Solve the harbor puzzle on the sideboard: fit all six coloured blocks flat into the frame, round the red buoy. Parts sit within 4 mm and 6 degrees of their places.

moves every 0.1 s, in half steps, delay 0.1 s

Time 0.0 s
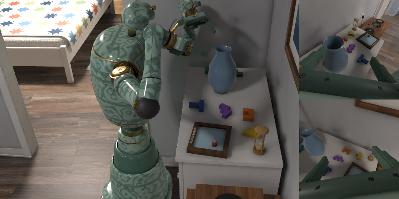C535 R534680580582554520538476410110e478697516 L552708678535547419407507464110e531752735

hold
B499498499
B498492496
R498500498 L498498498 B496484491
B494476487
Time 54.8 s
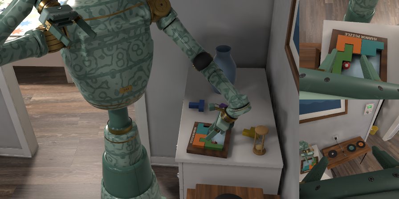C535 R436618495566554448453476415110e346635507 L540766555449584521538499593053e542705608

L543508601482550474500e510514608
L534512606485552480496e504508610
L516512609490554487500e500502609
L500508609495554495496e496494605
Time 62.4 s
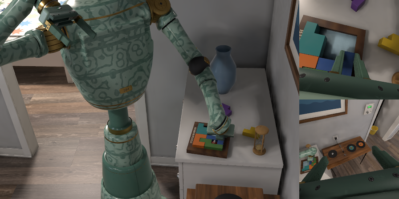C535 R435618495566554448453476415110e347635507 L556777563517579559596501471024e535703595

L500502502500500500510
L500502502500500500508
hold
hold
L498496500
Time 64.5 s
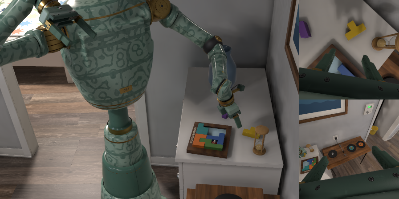C535 R436618495566554448453476415110e347635507 L573761565534594509523501403067e555696629

L551510520499560496500
L551520524499558490500
L553530521497556480500
L550538516495550474500
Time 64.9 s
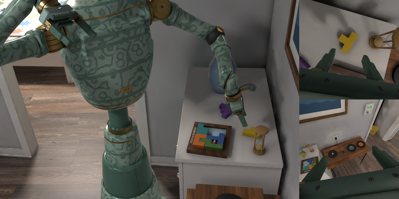C535 R436618495566554448453476415110e347635507 L584764569538592493480501402067e559690640

L538542511493538475500
L523536507491526477500
L510528503491516481500
L502518502492508489500
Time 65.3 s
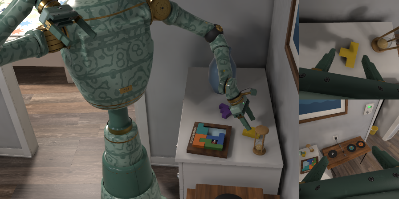C535 R436618495566554448453476415110e347635507 L591772571550584477455502411067e558690646

L500510502495502495500
hold
hold
L504510497
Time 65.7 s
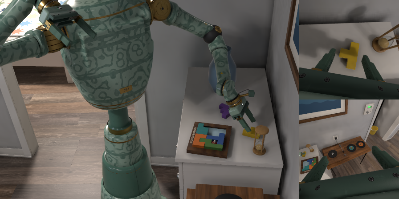C535 R436618495566554448453476415110e347635507 L592773571552581473453501412067e557691647

L509520495500502500500
L509526493
L507524495
L504518497
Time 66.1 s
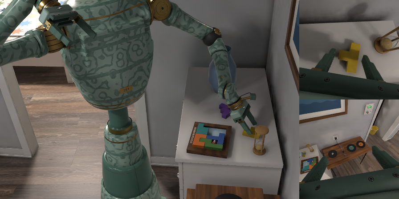C535 R436618495566554448453476415110e347635507 L593778570552581473452501412067e556693645

L502512500500500498500
hold
hold
hold
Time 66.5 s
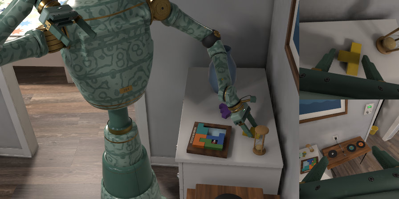C535 R435618495566554448453476415110e347635507 L594780570553581473452502412067e555695643

L500500500500500500460
L500500500500500500460
L500498500500500500460
L500498500500500500490
L500494500500500500490
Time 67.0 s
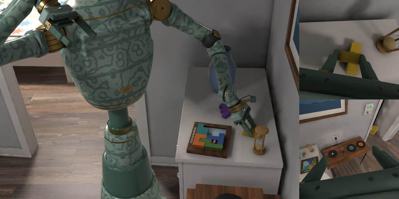C535 R436618495566554448453476415110e347635507 L594780569552581473452502412050e555695643

L498486500500500500490
L498472500
L500458502
L501454504500490502500
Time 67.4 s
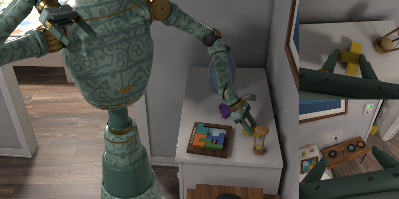C535 R436618495566554448453476415110e347635507 L594777569553581473452502412050e556693644

L499462506503474506500
L495466511503458508500
L492464517503444510500
L489462526501438510500
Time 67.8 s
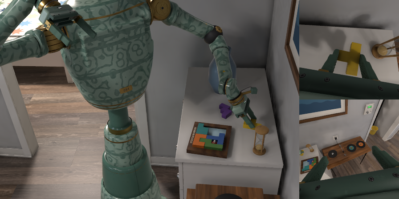C535 R436618496566554448453476415110e347635507 L593768571554583483468501405050e557691644

L488462530501436510500
L486464534499434508500
L487464536499434508500
L485466538499434508500
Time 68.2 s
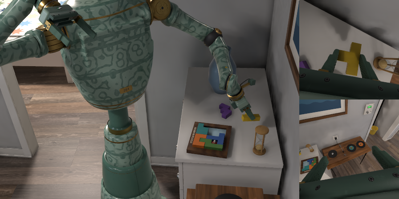C535 R436618495566554448453476415110e347635507 L591760577550586508515500401050e556693641

L483468539499434508500
L481470541497434506500
L480472545497434504500
L478474547499434504500
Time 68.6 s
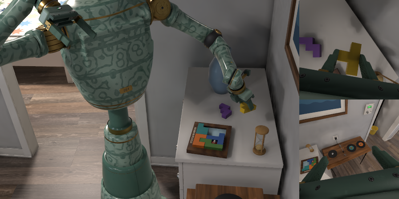C535 R436618495566554448453476415110e347635507 L587753585537589528559500420050e556693640

L474480550499434504500
L470490548498434502500
L466500549498434502500
L461514541498434502500
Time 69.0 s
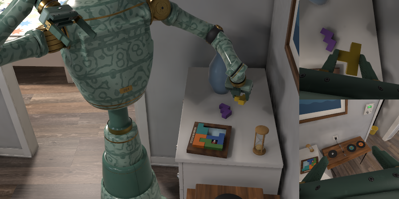C535 R436618495566554448453476415110e347635507 L582749595520590540590499456050e559689644

L455528528500434502500e497502508
L453536510502434502500
L451538492502434502500
L450534476502436502500
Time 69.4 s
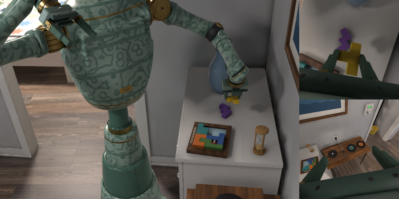C535 R435618496566554448453476415110e347635507 L573754601499590544600499504050e559689645

L451528464502436502500
L450522456504436503500
L449518452507436505500
L451514448507436507500e487520465
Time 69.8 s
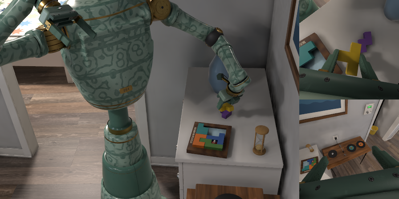C535 R436618495566554448453476415110e347635507 L562760594477588541586499551050e557692639

L452512444507438509500e484522468
L455512445508440511500
L457514449506446511500
L466514458503454510500
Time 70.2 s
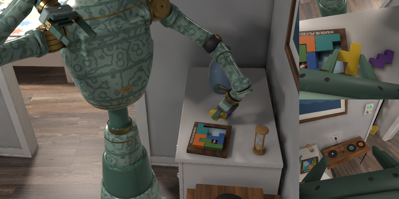C535 R436618495566554448453476415110e347635507 L551764583454583531554498584050e555696631

L476518471503466510500
L486520482501478508500
L495518493
L500512500
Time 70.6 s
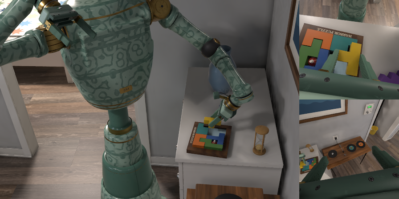C535 R435618495566554448453476415110e347635507 L546768575442579519529499596050e552699627

L500506502
hold
hold
L500498500
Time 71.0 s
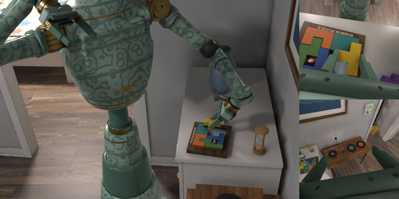C535 R436618495566554448453476415110e347635507 L546770575442579518529499596050e551700627

hold
hold
L500498500
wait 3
L500500500
L502504498
L502508498
L500510500
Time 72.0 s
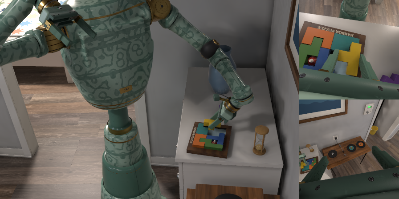C535 R436618495566554448453476415110e347635507 L546770575442579519529499596050e551700626

L498510500
L498510502
L500510502
L500510500500500498500
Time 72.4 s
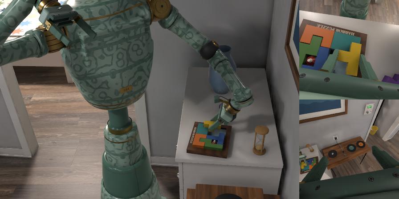C535 R436618495566554448453476415110e347635507 L546772575442579519529499596050e550701626

L500510500
L500512500
L500512500
L498510500
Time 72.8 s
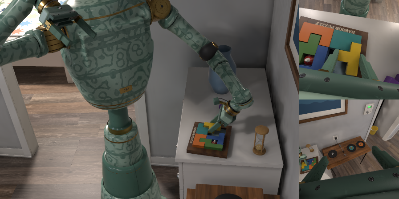C535 R436618495566554448453476415110e347635507 L546775575442579519529499596050e549702625

L496508503
L498504502
L500502500
hold
